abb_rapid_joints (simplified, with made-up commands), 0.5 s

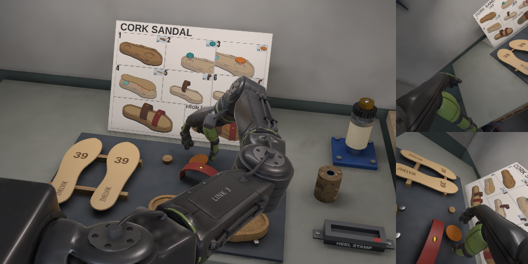R joints 74 31 -73 45 107 -63 -57, 644 -221 62, 0 3 -100, 50 87 3, 56, tips 15 11 125, 23 82 126, 6 83 126, -10 41 66, -22 39 60. L joints -1 106 17 125 87 -64 44, 410 341 268, 0 0 -100, -100 0 0, 96, tips 15 12 123, 21 -106 124, 4 -106 125, -13 -107 122, -28 -104 102. Torso joints 411. Base. Camera -274 -358 790, 80 12 -59, 16 -99 1
T_ROB_R: MoveAbsJ [74.3,31.3,-73.3,44.8,106.6,-62.6,-56.8], v10, fine, tool0;
T_ROB_R: g_MoveTo 56.4;
T_ROB_R: Set_thumb [14.9,10.9,124.7];
T_ROB_R: Set_index [23.3,81.9,125.5];
T_ROB_R: Set_middle [6.4,82.6,125.6];
T_ROB_R: Set_ring [-10.2,40.7,65.7];
T_ROB_R: Set_little [-21.7,39.2,59.7];
T_ROB_L: MoveAbsJ [-1.5,106.2,16.9,125.2,87.5,-64.2,43.6], v10, fine, tool0;
T_ROB_L: g_MoveTo 96.0;
T_ROB_L: Set_thumb [15.0,12.0,123.1];
T_ROB_L: Set_index [21.1,-105.6,124.2];
T_ROB_L: Set_middle [4.0,-106.2,125.3];
T_ROB_L: Set_ring [-12.6,-106.9,121.5];
T_ROB_L: Set_little [-28.1,-104.4,102.2];
Set_torso [411.1];
Set_base [0.0,0.0,0.0];

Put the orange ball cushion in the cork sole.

T_ROB_R: MoveAbsJ [73.6,31.4,-73.3,45.2,106.0,-61.4,-56.5], v10, fine, tool0;
T_ROB_R: g_MoveTo 56.8;
T_ROB_R: Set_thumb [14.9,11.0,124.7];
T_ROB_R: Set_index [23.3,81.8,125.6];
T_ROB_R: Set_middle [6.3,82.7,125.6];
T_ROB_R: Set_ring [-10.2,40.7,65.2];
T_ROB_R: Set_little [-20.6,38.6,59.7];
T_ROB_L: MoveAbsJ [-1.5,106.3,16.9,125.1,87.5,-64.2,43.6], v10, fine, tool0;
Set_base [0.0,-0.1,0.0];
